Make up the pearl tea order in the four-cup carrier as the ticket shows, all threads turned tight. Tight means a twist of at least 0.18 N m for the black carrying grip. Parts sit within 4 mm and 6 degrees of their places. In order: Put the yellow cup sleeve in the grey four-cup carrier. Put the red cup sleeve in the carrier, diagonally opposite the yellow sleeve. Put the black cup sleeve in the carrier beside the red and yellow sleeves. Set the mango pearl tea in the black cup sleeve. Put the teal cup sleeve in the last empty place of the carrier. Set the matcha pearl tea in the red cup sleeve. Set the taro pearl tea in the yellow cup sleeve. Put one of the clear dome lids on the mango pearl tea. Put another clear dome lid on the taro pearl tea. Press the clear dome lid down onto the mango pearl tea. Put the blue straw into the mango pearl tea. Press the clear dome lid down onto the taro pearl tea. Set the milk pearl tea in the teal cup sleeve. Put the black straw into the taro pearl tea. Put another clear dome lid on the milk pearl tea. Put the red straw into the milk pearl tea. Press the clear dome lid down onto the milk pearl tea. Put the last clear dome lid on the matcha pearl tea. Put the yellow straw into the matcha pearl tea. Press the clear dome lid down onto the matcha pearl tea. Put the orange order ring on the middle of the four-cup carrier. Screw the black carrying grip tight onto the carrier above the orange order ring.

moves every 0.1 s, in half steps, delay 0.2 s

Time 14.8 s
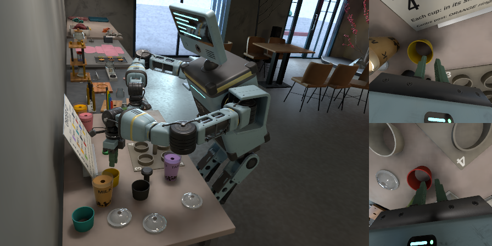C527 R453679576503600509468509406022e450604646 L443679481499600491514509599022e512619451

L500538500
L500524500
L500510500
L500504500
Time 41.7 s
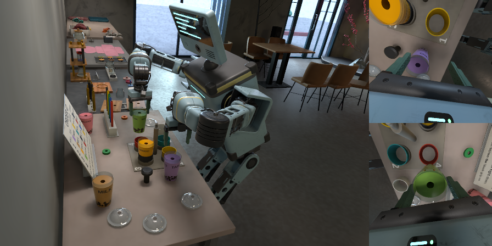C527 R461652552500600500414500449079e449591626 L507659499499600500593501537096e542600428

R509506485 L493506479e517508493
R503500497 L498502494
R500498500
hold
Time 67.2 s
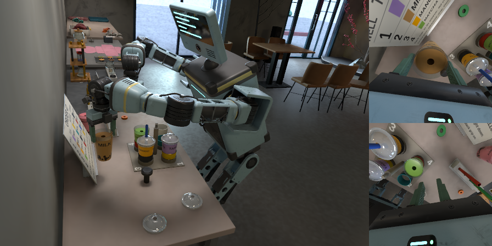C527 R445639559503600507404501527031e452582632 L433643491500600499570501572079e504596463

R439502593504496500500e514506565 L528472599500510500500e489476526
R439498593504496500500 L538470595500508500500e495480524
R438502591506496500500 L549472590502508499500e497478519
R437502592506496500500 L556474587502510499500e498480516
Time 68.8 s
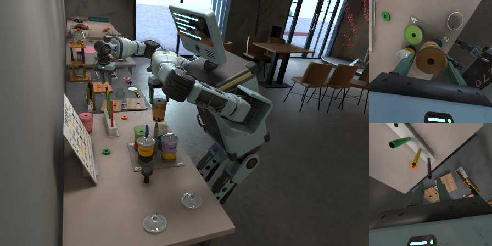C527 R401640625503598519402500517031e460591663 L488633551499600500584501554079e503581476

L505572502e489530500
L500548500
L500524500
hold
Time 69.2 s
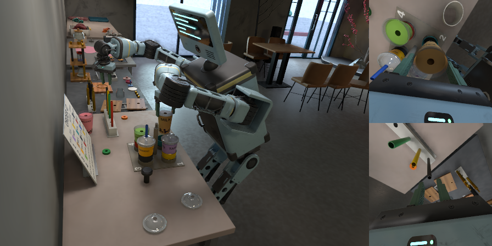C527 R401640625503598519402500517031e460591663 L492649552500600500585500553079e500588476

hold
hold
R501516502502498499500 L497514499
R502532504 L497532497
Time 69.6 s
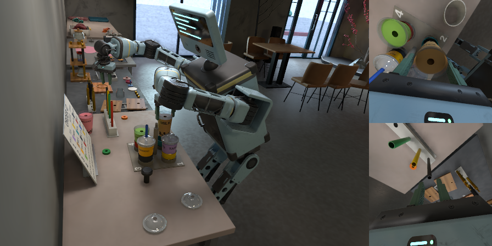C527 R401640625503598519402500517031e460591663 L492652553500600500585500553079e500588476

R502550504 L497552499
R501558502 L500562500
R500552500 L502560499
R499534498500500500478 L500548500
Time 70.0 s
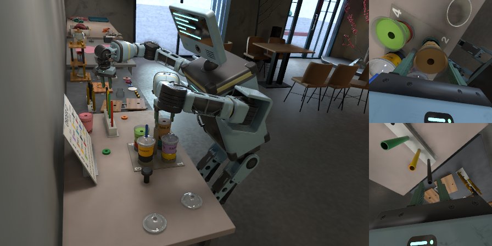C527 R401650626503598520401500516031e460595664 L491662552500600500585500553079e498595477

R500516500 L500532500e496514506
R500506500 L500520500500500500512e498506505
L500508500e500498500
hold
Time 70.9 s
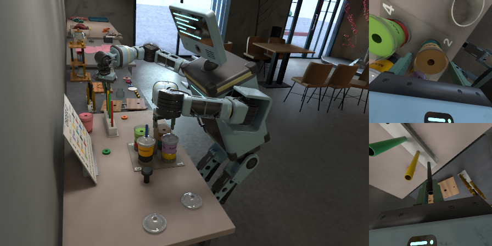C527 R401655625503598520401500516012e459596664 L491671552500600500585500553091e497598477

R505426496 L500426500
R514412492500502500500 L500408496500500500510
R539422473500508500500e511462500 L503402477
R565444453500512500500 L509414455
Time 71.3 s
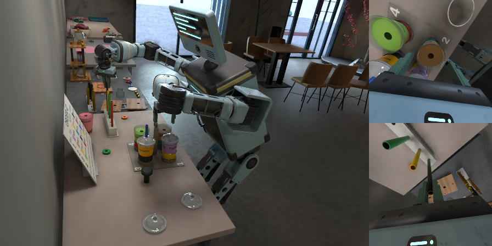C527 R402641625503598520401500517012e460592663 L491656552500600500585500553093e499591476

R582462442501514497500 L515450427
R587472438499514498500 L516486404e551494414
R585480434499516498500 L516514398
R584482432499516498500 L514526399
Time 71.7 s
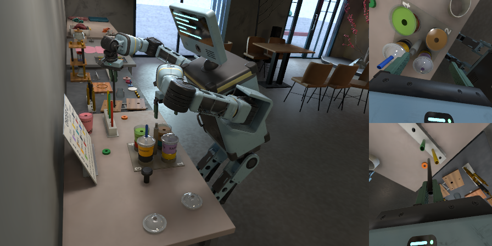C527 R418631613505598520403500526012e462586664 L494644537500600500585500553101e508586462

R584482430499516498500 L513534397498500501500
R584482430500516500500e495474472 L511534398
R583482428500516500500e494470466 L509536398
R580482427499514498500e493468457 L507536397
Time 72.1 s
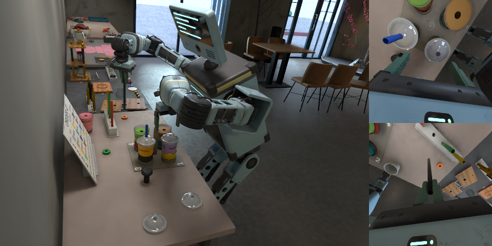C527 R436627599507598519407499537012e461582660 L497651515500600500585500553101e522593443

R579482425499514498500e492466451 L506536396
R577482424499516498500e495464446 L505534398
R577480424499516498500 L503534399
R577482424499516498500 L501534400e583522465
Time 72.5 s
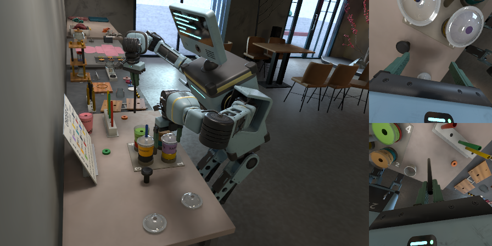C527 R453623583509598518412500548012e460575650 L498658493500600500585500553101e541600429

R576482423500516500500 L499534399e578518474
R571482422500516500500 L496534398e573520478
R571482420499514498500 L496536398e563520484
R571482420499514498500 L494536398e556520488
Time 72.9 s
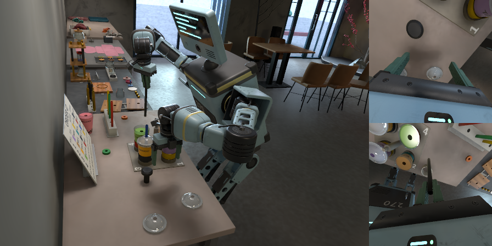C527 R469619566511598517418499558012e460566635 L498666471500600500585500553101e558605423

R570478419498516501500 L492534399e543516493
R569480417498516501500e515478416 L492534397e537514495
R567480418498514501500e511488413 L488532399e525510498
R563486417499514498500e520490413 L486536400499500503500e515508500
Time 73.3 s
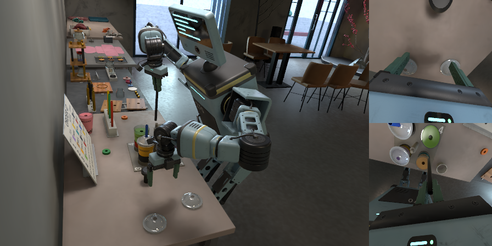C527 R487614546513598515426500567012e464561617 L497674446500600500585500553101e568609421

R561490418501514497500 L487538401
R558490421500514500500e529496419 L487530408
R546500439498512501500e512512436 L489522428
R528508462e505516459 L491516454
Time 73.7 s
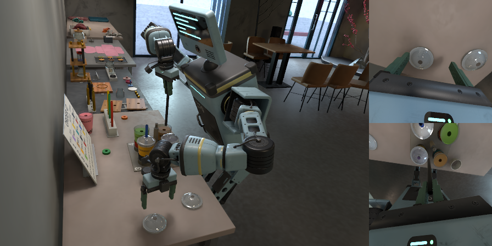C527 R500612529515598514433500575012e469559598 L494681426499600500585500553101e569611421

R510508483 L493508479
R502502495500502500500
hold
hold
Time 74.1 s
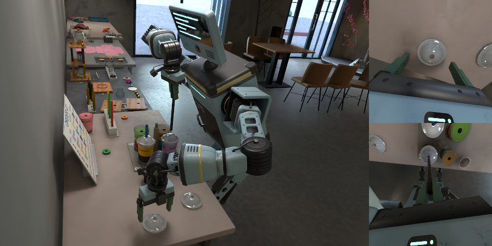C527 R502613525515598513435500576012e470561592 L493683421499600500585500553101e568611421

hold
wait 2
R499512503498500501500 L501516502500500500497
R498522505 L503534503
R497526503 L503548503499500498500
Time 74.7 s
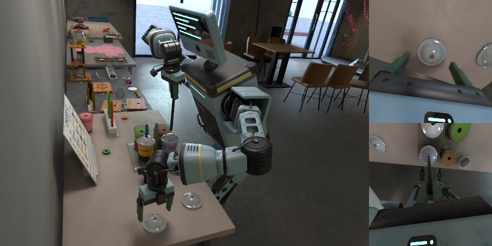C527 R502613525515598513435500576012e470561593 L493683421499600500585501553101e568612421

R500524500 L502552504499500498497
R500524500 L502544504
R500524500 L502526499500500500497
R500532500 L500512500
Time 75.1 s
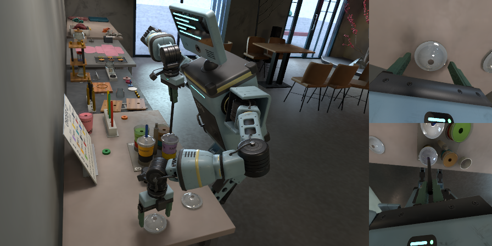C527 R502619526515598512435500576012e468563593 L494693422501600500585500553095e566615421

R500542500 L500502500500500500497
R500554500 L500500500
R500564500 L500500500500500500497
R500568500
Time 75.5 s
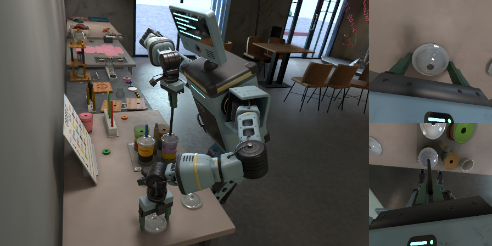C527 R502626526515598512435500576012e466567592 L494696422501600499585500553089e566615421

R500568500
R500568500 L500500500500500500497
R498568501
R497558499
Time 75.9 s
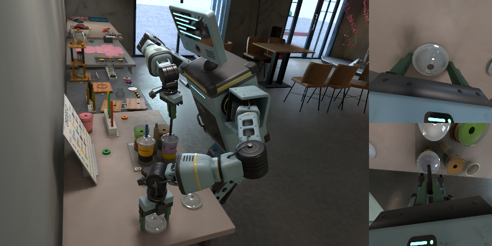C527 R502641526515598512435500576012e463573589 L494696422500600499585500553086e566615421

R500546500e496516491
R500532500e500506494 L500500500500500500497
R500518500498500501512 L500500500500500500496
R498508501 L500500500500500500508
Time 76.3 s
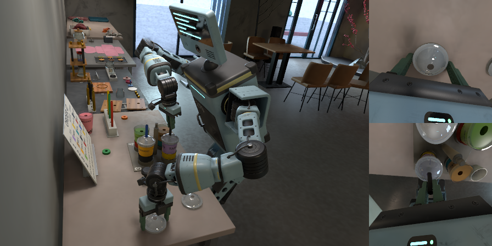C527 R502653526515598512435501576012e462577587 L494696422500600499585500553084e566615421

hold
L500500500500500500508
hold
hold
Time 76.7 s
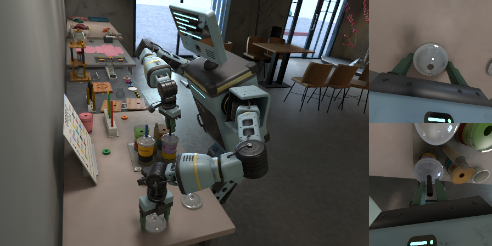C527 R502655526515598512435501576024e462577587 L494696422500600499585500553082e566615421

hold
hold
hold
hold
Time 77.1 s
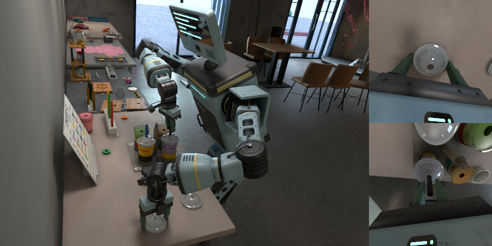C527 R502654526515598512435501576024e462577587 L494696422500600499585500553082e566615421

R502476499 L500478500
R498452501 L499450503
R481434512 L499422513
R461432527 L500408530
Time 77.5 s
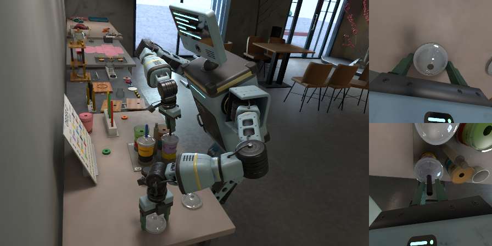C527 R501649526515598511435501576024e462575588 L493690422500600499585500553082e567614421

R433450541 L498406553e508470499
R414478553502500499507 L498418572e500470500
R404496560 L498434588e486478502
R403500558 L498446598502500499500e477480503
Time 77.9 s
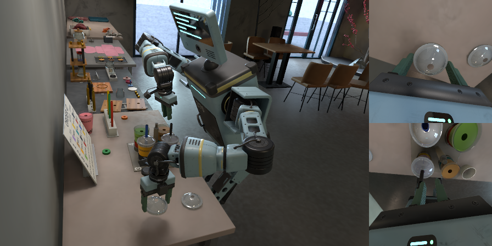C527 R491639533515598511435501576024e459572602 L494674431500600499585501553082e569608421

R404504560 L500456604
R406502559 L498456605
R406504559 L498460605
R403504558e494514557 L497460606
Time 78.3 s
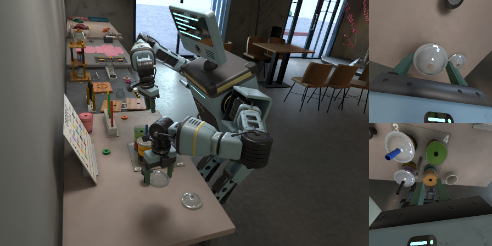C527 R468639547515598512435501576031e454576618 L493661455500600499585500553082e563604422

R405504557e496514552 L498460605e438468517
R403502558e497516549 L498458605e434464523
R406502559500498500500e497516540 L498458605e430464529
R406504559 L498460605e425466538
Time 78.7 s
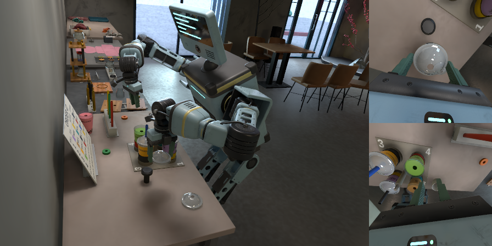C527 R449640558515598512435501576031e453580629 L493653475500600499585501553082e550598426

R407504557 L498460605e425460544
R411504552 L498458605
R431500542 L498458605
R455502528 L500460604
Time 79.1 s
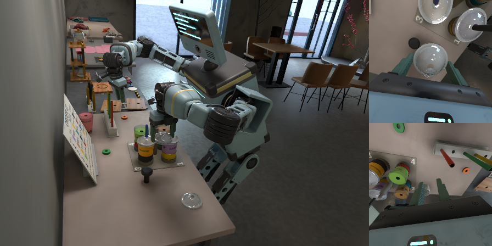C527 R429641571516598512435501576031e452584635 L492644497500600499585501553082e533589435

R478500514 L498458605
L498458605e440454579
R500500500 L498460605502500499500e448454583
L498464605
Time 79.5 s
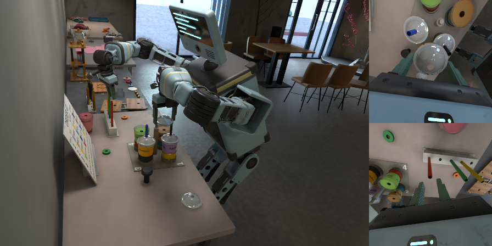C527 R420641576515598512435501576031e452585636 L492635520500600499585501553082e519581451

L499478607
L498500605
L499544581e460506571
L499582550e466528547
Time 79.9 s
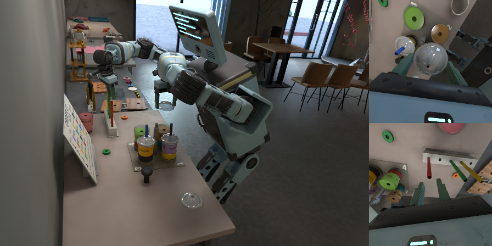C527 R420641576515598513435500576031e452585636 L492629546500600500585500553082e508575471

L499602522e472544521
L500604506e477548507
L502580499
L502554499
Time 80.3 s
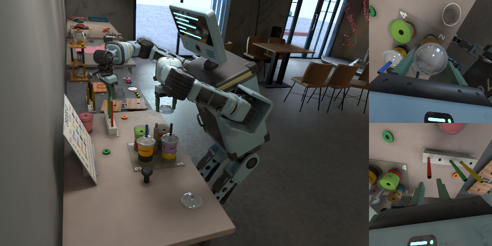C527 R420641576515598513435500576031e452585636 L492647553500600500585500553082e502582478

L500528500
hold
hold
hold
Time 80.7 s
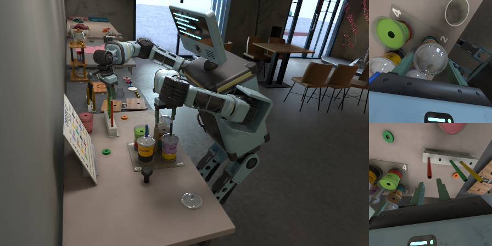C527 R420641576515598512435500576031e452585636 L492657553500600500585500553082e500586478

R500516500502502499500 L498512496
R500532500 L498528494
R499550498 L498536496
R499556498 L499534498
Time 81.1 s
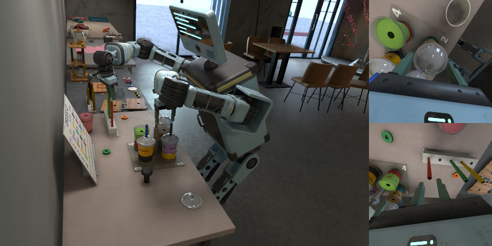C527 R420644576516598513435500576031e451586636 L491660552500600500585500553082e500588477

R500548500 L500528500
R500534500 L500518500500500500508
R500518500 L500508500500500500508
L500506500498500501508
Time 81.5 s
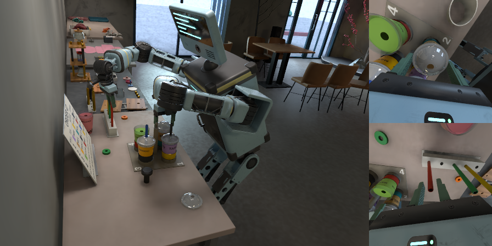C527 R420655576516598513435500576031e450591636 L491665552500600500585499553086e499591478

L499504498498500501508
R500498500500500500478 L499502498500500500510
L500500500500500500508
R500500500
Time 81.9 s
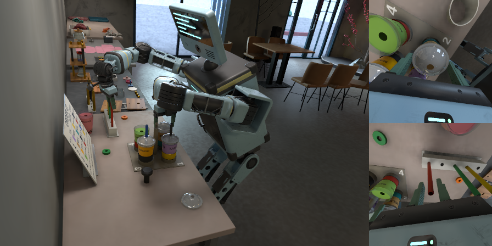C527 R420655576516598513435500576030e450591636 L491666552500600500585500553096e499592478

hold
hold
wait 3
L500490500
L502480499500500500484e506482498
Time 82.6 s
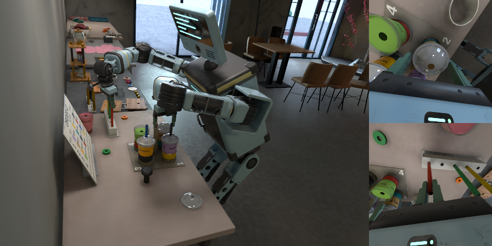C527 R420655576516598513435500576012e450591636 L491666552500600500585500553095e499592478

Re503494501 L502484499
hold
hold
R500500500500500500500
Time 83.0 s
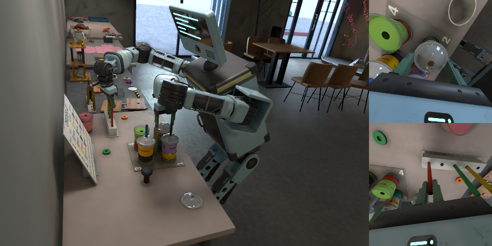C527 R420655576515598513435500576012e450591636 L492663552500600500585500553079e499589478

L500508500
L500518500
L500522500
L500526500
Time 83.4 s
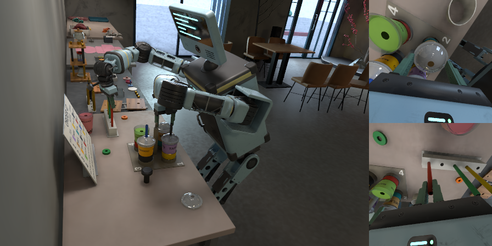C527 R420655576515598513435500576012e450590636 L492664552500600500585500553079e499590478

L500530500
L500532500
hold
hold
R498482501 L500510500
